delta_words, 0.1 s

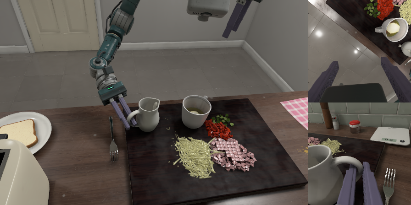R -38 495 426, 53 30 -79, -85 15 -51, 10. L 258 280 641, -16 99 -3, -56 -11 -82, 80. Camera 578, 5 69 73, 100 -7 0

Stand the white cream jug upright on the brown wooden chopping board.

R down 3 near 1 tipaway 0 close 10 L right 0
